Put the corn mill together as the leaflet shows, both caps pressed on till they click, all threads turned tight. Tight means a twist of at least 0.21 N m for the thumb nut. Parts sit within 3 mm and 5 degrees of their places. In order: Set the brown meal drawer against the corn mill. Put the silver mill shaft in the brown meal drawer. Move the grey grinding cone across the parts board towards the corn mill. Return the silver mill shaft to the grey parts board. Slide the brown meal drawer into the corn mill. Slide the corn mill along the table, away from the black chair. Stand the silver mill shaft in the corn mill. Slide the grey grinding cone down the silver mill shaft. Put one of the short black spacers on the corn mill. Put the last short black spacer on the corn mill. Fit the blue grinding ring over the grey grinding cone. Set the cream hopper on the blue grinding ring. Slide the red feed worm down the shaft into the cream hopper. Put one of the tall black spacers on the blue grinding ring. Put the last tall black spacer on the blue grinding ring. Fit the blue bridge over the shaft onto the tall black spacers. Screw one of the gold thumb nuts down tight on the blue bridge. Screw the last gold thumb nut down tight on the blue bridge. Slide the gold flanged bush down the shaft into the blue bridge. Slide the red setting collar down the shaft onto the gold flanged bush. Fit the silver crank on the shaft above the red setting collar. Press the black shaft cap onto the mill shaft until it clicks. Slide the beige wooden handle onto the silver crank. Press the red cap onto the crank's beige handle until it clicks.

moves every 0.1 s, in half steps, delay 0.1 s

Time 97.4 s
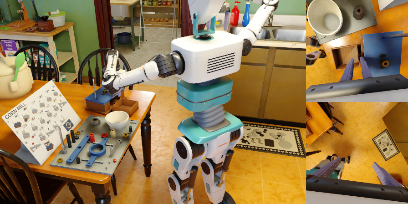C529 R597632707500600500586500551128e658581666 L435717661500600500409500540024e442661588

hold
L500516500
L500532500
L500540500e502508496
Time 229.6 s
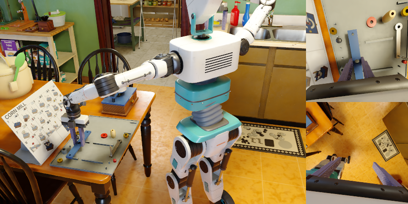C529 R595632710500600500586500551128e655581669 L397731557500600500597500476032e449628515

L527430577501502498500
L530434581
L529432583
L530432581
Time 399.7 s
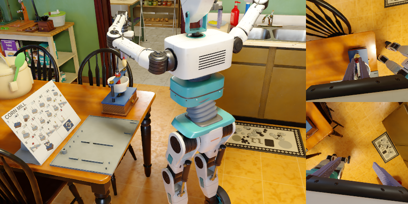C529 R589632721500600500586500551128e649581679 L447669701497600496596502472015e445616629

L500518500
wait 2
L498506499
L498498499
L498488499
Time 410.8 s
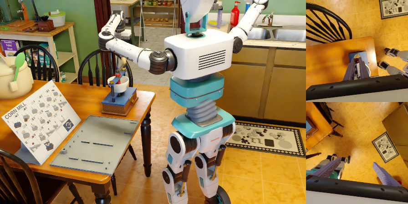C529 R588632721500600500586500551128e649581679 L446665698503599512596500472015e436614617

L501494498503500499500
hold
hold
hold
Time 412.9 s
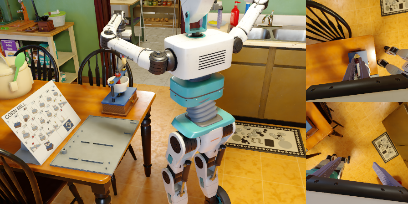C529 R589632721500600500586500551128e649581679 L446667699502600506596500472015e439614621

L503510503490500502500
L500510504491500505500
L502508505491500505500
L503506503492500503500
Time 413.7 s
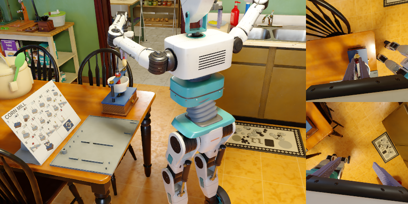C529 R589632721500600500586500551128e649581679 L447670701498600494596500472015e446614630

L500502500498500499517
hold
hold
hold
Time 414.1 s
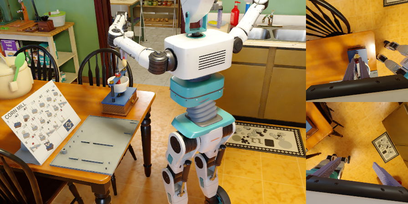C529 R589632721500600500586500551128e649581679 L447670701499600494596500472015e446614631

hold
hold
hold
hold
L500476500
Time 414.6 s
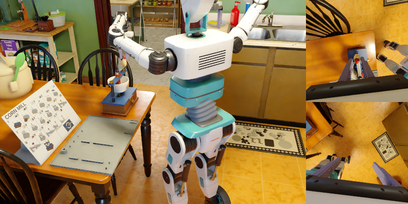C529 R589632721500600500586500551128e649581679 L447670701498600494596500472032e447614631

L505452498502500501540
L525442483503500499540
L545448461503500499540e478466464
L564464443503500499540
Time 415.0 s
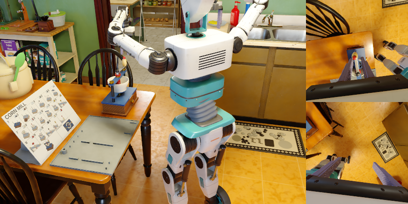C529 R589632721500600500586500551128e649581679 L451661698499600495596500472043e446611629

L573480432503500497527
L575488432503500497500
L569490436503500497500
L555492448
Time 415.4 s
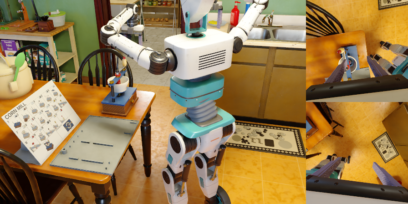C529 R589632721500600500586500551128e649581679 L466656684499600499596501472080e439607619

L538496464501500498500
L521500483e496494489
L506500496499500497500
hold
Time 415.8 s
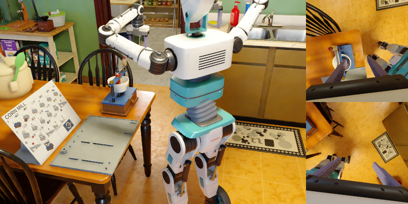C529 R589632721500600500586500551128e649581679 L473655678499600501596501472080e437606615

hold
hold
hold
hold
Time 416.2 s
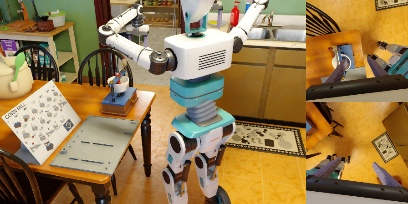C529 R589632721500600500586500551128e649581679 L473655678500600500596500472080e437606615

hold
hold
hold
hold
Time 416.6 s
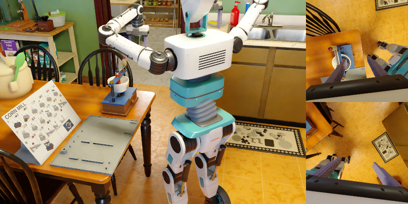C529 R589632721500600500586500551128e649581679 L473655678500600500596500472080e437606615

hold
hold
hold
hold
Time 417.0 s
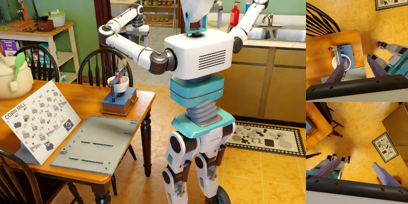C529 R589632721500600500586500551128e649581679 L473655678500600500596500472080e437606615

done
